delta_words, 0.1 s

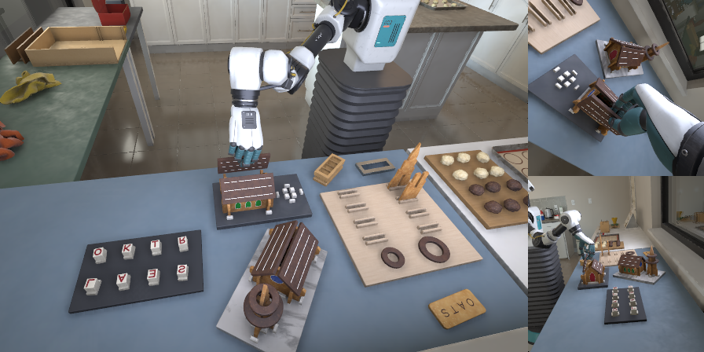R -30 477 551, -22 96 16, 27 22 -94, 3, tips 15 39 124, 21 57 124, 3 56 123, -10 40 66, -21 39 59. Base. Camera 624, 3 70 71, 100 -4 0

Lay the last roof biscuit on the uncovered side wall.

R up 1 near 1 tipaway 2 cw 1 close 3t501511496i500495498m500496498r500500500l500500500 B500500500
